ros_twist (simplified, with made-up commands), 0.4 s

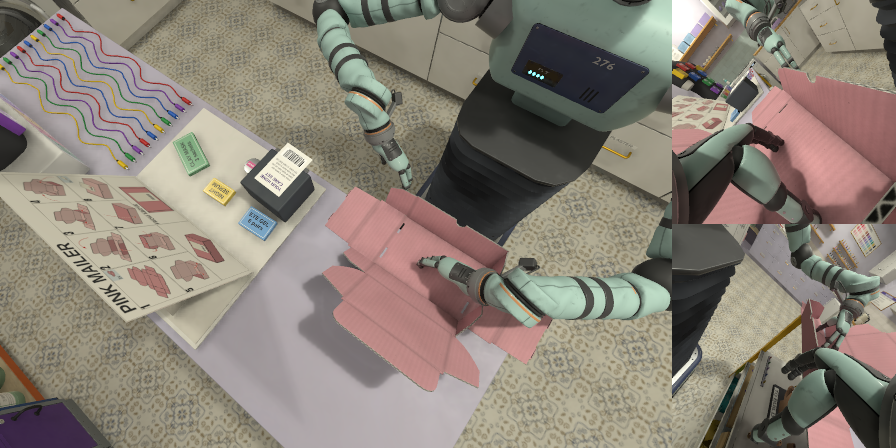R 358 -188 871, 1 -1 -100, 34 94 -1, 70, tips 13 -2 104, 18 80 105, 3 81 105. L 493 32 863, 1 -3 -100, -5 100 -3, 81, tips 13 10 103, 18 -89 104, 3 -90 105. Base. Camera 698 -23 1591, -21 -26 -94, -61 79 -9

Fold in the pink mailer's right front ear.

right_twist: {linear: {x: 0.083, y: -0.003, z: 0.008}, angular: {x: 0.00, y: 0.00, z: 0.00}}
right_gripper: {position: 0.069}
right_thumb: {thumb_x: 0.000, thumb_y: 0.000, thumb_z: 0.000}
right_index: {index_x: 0.000, index_y: 0.000, index_z: 0.000}
right_middle: {middle_x: 0.000, middle_y: 0.000, middle_z: 0.000}
left_twist: {linear: {x: 0.000, y: 0.000, z: 0.000}, angular: {x: 0.00, y: 0.00, z: 0.00}}
left_gripper: {position: 0.081}
left_thumb: {thumb_x: 0.000, thumb_y: -0.004, thumb_z: 0.000}
left_index: {index_x: 0.000, index_y: 0.000, index_z: 0.000}
left_middle: {middle_x: 0.000, middle_y: 0.000, middle_z: 0.000}
cmd_vel: {linear: {x: 0.000, y: 0.000}, angular: {z: 0.000}}
